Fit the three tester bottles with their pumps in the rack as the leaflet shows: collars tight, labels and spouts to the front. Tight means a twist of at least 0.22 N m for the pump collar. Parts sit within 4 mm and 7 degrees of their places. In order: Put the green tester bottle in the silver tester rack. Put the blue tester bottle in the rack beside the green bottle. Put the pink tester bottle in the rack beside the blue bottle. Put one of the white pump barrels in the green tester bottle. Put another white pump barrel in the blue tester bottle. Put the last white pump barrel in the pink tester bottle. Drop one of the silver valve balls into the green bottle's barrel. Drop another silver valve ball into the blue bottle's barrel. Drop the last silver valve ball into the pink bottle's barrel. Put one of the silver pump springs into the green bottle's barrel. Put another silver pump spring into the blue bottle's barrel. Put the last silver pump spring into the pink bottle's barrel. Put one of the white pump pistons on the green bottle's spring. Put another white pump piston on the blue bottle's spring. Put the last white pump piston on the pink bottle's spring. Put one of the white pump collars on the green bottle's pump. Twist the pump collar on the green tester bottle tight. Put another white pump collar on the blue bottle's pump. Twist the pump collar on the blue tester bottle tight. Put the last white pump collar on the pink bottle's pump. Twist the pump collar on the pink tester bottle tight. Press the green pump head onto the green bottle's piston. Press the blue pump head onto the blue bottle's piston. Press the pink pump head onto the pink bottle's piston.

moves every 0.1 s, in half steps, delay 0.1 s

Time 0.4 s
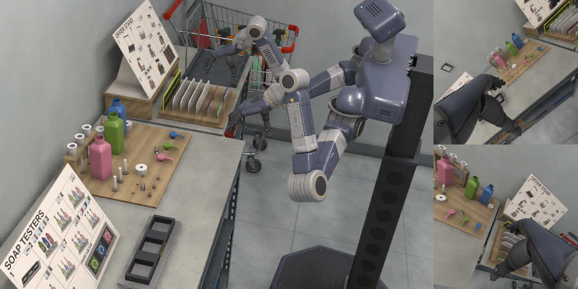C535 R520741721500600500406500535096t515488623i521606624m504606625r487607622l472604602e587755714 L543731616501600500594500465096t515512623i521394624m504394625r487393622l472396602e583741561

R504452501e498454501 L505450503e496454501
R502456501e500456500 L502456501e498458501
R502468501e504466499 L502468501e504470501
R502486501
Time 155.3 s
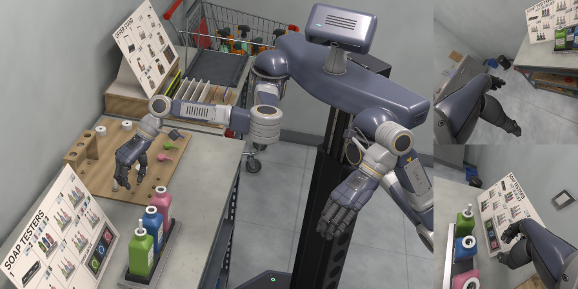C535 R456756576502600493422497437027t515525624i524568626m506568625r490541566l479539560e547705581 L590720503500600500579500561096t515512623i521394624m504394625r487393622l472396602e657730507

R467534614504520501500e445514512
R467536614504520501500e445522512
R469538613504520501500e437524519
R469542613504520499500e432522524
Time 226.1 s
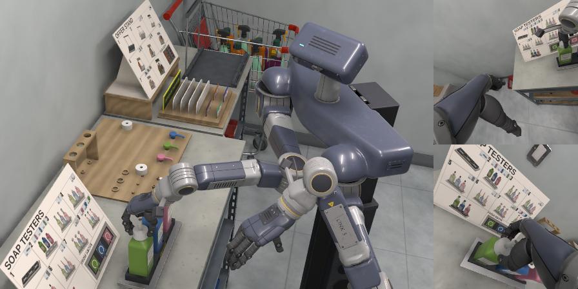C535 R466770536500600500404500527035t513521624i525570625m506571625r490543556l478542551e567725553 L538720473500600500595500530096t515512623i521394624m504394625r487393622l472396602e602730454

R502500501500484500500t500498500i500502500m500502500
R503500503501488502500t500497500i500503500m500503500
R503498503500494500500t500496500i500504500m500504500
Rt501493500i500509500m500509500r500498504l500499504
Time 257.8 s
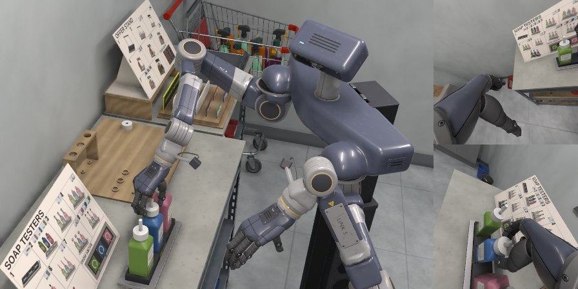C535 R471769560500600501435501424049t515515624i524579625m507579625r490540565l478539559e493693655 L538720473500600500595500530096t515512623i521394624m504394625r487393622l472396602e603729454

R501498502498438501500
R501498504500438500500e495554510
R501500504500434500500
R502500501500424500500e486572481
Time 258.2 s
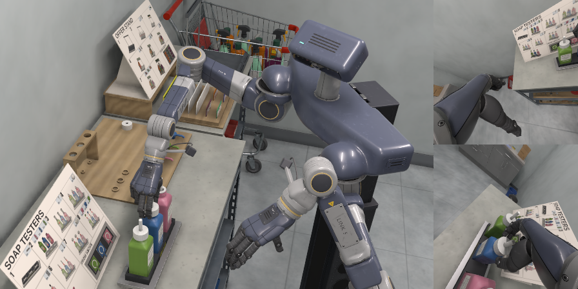C535 R471769560500600500477500403049t515515624i524579625m507579625r490540566l479539560e493703660 L538720473500600500595500530096t515512623i521394624m504394625r487393622l472396602e603729454

R502500501500416500500
R502500501501404502500e476544440
R502500501501394502500
R502500501500390500500e470508392
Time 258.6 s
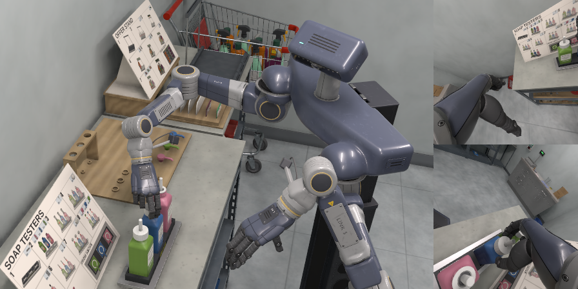C535 R471769560500600500540500408049t515515624i524579625m507579625r490540566l479539560e490716653 L538720473500600500595500530096t515512623i521394624m504394625r487393622l472396602e603729454

R502500501502390499500
R502498501501408502500
R502496501501432502500e496488424
R501498504502462501500
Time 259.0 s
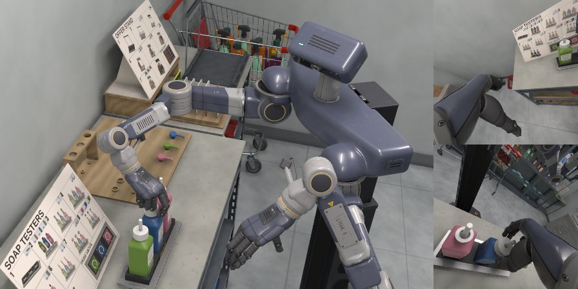C535 R471769560500600499593499464049t515515624i524579625m507579625r490540566l479539560e485718631 L538720473500600500595500530096t515512623i521394624m504394625r487393622l472396602e603729454

R501498504502486501500
hold
hold
R501500504501504502500t500503500i500498500m500497500
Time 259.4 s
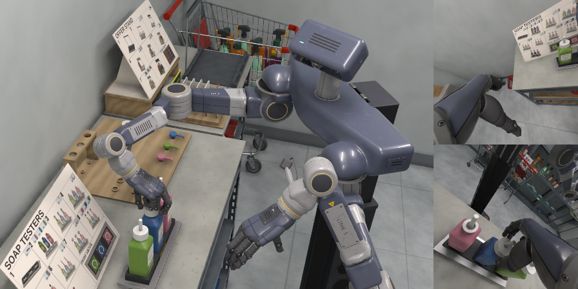C535 R471769560500600500598500481049t515515624i524579625m507579625r490540566l479539560e485716625 L538720473500600500595500530096t515512623i521394624m504394625r487393622l472396602e603729454

R503500503501506502500t500505500i500495500m500495500
R503500503500506500500t500505500m500495500
Rt500505500i500496500m500495500
R502498501500504500500t500504500i500496500m500495500
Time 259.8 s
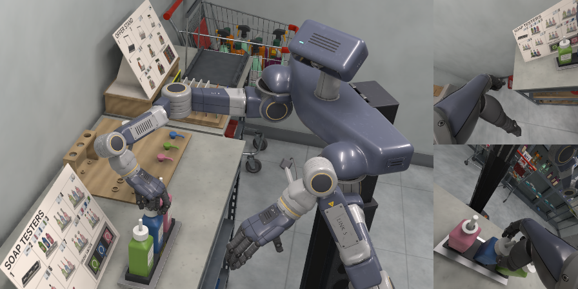C535 R471769560500600500597501477041t515519624i524575625m507574625r490540566l479539560e485716626 L538720473500600500595500530096t515512623i521394624m504394625r487393622l472396602e603729454

R502498501500510500500t500499500i500496500m499500500
R501500502498524501500i500496501m500501500
R501500504498542501500i500496500e500502544
R501500504500572500500t500508499i500498499m500496499
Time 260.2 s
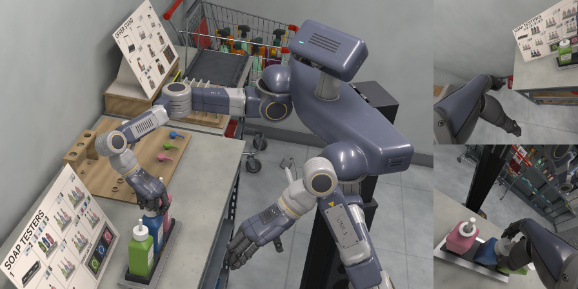C535 R471769560500600500595500468039t515518625i524571626m506573626r490540566l479539560e485717629 L538720473500600500595500530096t515512623i521394624m504394625r487393622l472396602e603729454

R501498504500598500500t501514497i499497498m500493498r500500497l500500497e517506601
R501498504498608501500t501519496i499495498m500490497e525496607
R501500502498608501500i499494499r500500497l501500497e527476592
R502498501498600501500m499489497r500500497l501501498
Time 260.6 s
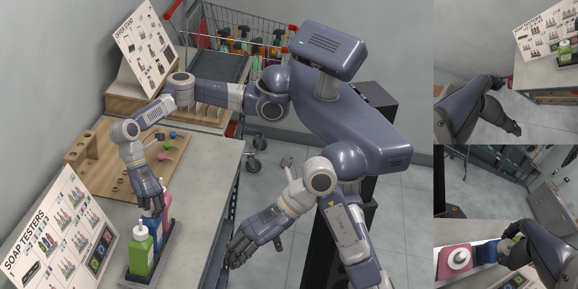C535 R471769560499600501554501416033t515522624i523568624m507573625r490540564l479539557e488717649 L538720473500600500595500530096t515512623i521394624m504394625r487393622l472396602e603729454

R502498501498588501500l501501498e522434546
R500498500498580501500r500500497l500500498
R501498502498570501500m500489497l500500498e514410498
R502498501498560501500r500501497l500500498e509430489
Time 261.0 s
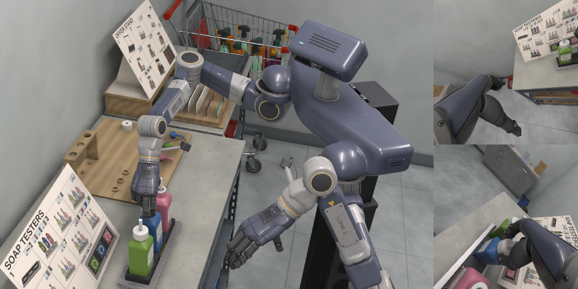C535 R471769560500600501488501401033t515522624i523568625m506573625r490540561l479540555e493703659 L538720473500600500595500530096t515512623i521394624m504394625r487393622l472396602e603729454

R502498501498558501500e502470487
R503500503500562500500r500501498l500501498e493510492
R501500502500568500500e486520481
R499500502500572500500
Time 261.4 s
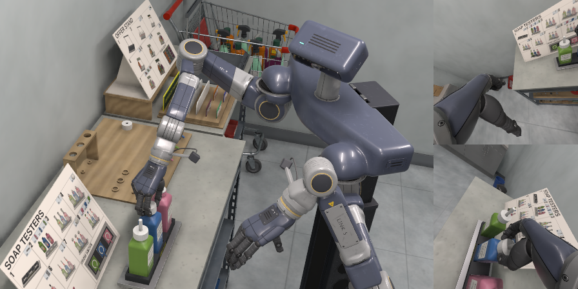C535 R472769560500600500445500417033t515522624i523567625m506573626r490541558l479540552e494695657 L538720473500600500595500530096t515512623i521394624m504394625r487393622l472396602e603729454

R501500502500580500500r500501499l500501499
R501500502500592500500e476498418
R500500500500604500500
R501500502501610502500e479506387
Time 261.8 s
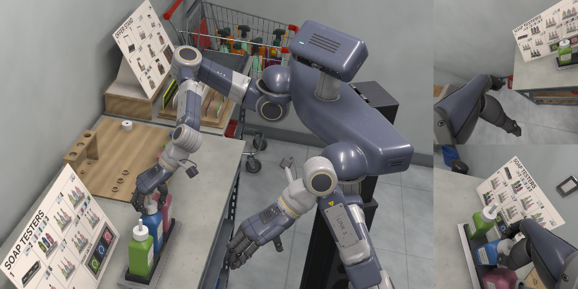C535 R471769560500600500407500464033t515522624i523567625m506573626r490542557l478542551e489696646 L538720473500600500595500530096t515512623i521394624m504394625r487393622l472396602e603729454

R503500503500612500500r499501499
R503500503500612500500e494522395
R503502503502610499500e505500398
R504502505502612499500e519470403
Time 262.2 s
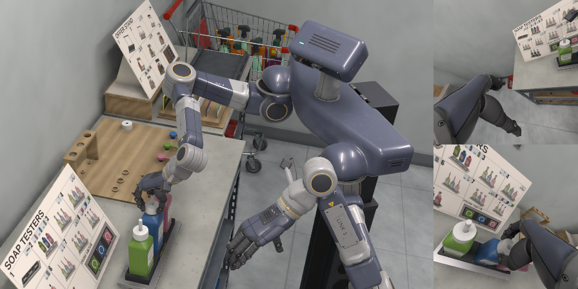C535 R471769560499600499411500546033t514523624i523567625m506573626r490543556l478542551e486699623 L538720473500600500595500530096t515512623i521394624m504394625r487393622l472396602e603729454

R503500503502602499500e522470420
R502498501499578498500e517484445
R503500503500550500500e513488467
R502500506500522500500
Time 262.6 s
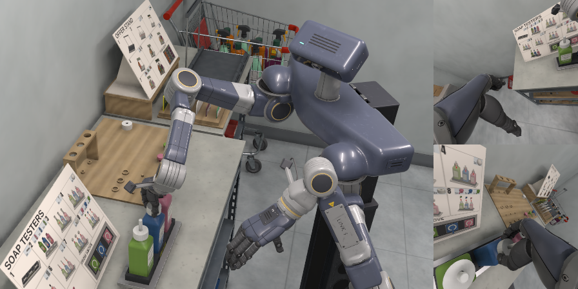C535 R471769560500600500465500594033t514523624i523567625m506573626r489543556l478542551e490694607 L538720473500600500595500530096t515512623i521394624m504394625r487393622l472396602e603729454

R501498504
hold
hold
R502500501500498500500t501509498i500497499m500493498
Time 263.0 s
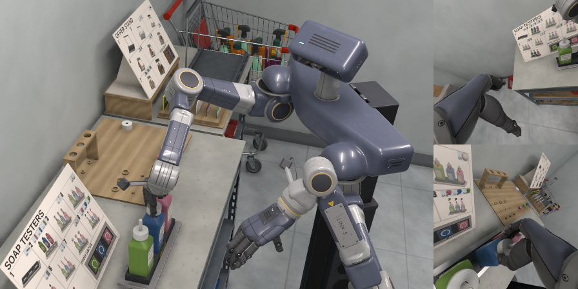C535 R471769560500600500475500597033t514523624i523567625m506573626r489543556l478542551e491693605 L538720473500600500595500530096t515512623i521394624m504394625r487393622l472396602e603729454

R502500501500492500500t500502500i500499500m500499500
R501498504500476500500t500499500i500501500m500501500
R501498504500454500500t500498500i500503500m500503500
R501500504500426500500t499497500i500504500m500504500e501472531
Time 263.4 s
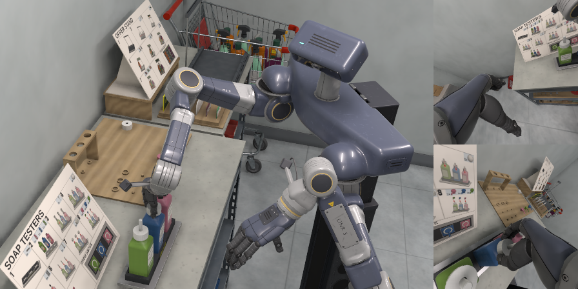C535 R471769560500600500466500594035t515521624i524568625m506574626r489543556l478542551e491692606 L538720473500600500595500530096t515512623i521394624m504394625r487393622l472396602e603729454

R501500504500402500500t499494500i500508500m500506500r500499501l500499501
R501498504500392500500t500495500i500508500m500504499r500499502e494480573
R501498502500390500500r500498506l501498505e491496590
R501498502500390500500r500499504l501499503e492510607
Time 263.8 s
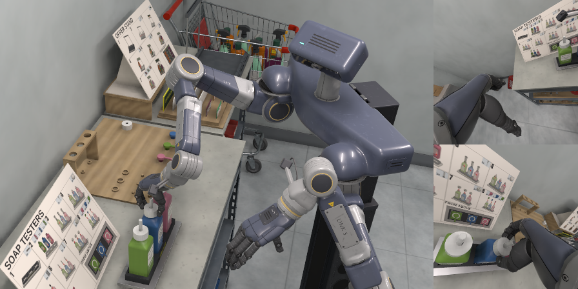C535 R471770560500600500414500551047t514516624i524576625m506580626r490542557l478541552e490687618 L538720473500600501595500530096t515512623i521394624m504394625r487393622l472396602e603729454

R502498501498390501500m500499500l501499506
R502500501498398501500r501498503e512502603
R502500501498406501500r501498503e514522596
R501498502498414501500r500499503l500500502
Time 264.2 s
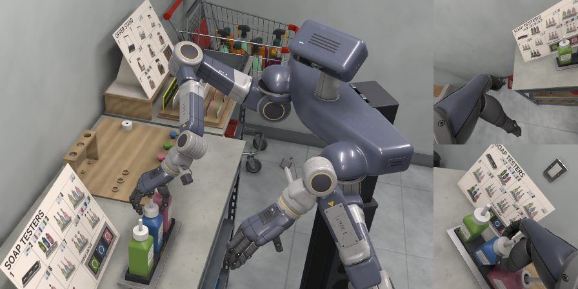C535 R471770560500600501404500471049t515515624i524578625m506579625r490540562l479539558e491688640 L538720473500600500595500530096t515512623i521394624m504394625r487393622l472396602e603729454

R499498502499426498500
R499498502499434498500r500501501e508536550
R501500502498436499500r500501501e504552543
R501500502498438501500r500501501
